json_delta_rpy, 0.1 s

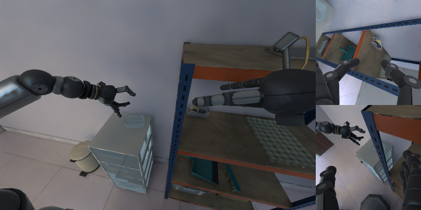R 394 -65 567, 42 76 -50, 75 -60 -27, 126, tips 0 -75 145, 23 74 147, 0 74 147, -23 74 147. L 544 271 405, 63 -55 -55, 25 -53 81, 41, tips 0 34 145, 23 -102 130, 0 -25 147, -23 -102 130. Camera 138 22 721, 77 19 -61, 24 -97 0

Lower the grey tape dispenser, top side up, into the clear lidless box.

{"left": {"position": {"x": 9.9, "y": -12.2, "z": -8.0}, "rotation": {"roll": -2.9, "pitch": 3.1, "yaw": 1.3}, "grip": 0.21, "thumb": {"thumb_x": 0.0, "thumb_y": -10.0, "thumb_z": -0.9}, "index": {"index_x": 0.0, "index_y": 2.4, "index_z": 0.9}, "middle": {"middle_x": 0.0, "middle_y": 10.7, "middle_z": -3.0}, "ring": {"ring_x": 0.0, "ring_y": 2.4, "ring_z": 1.0}}}
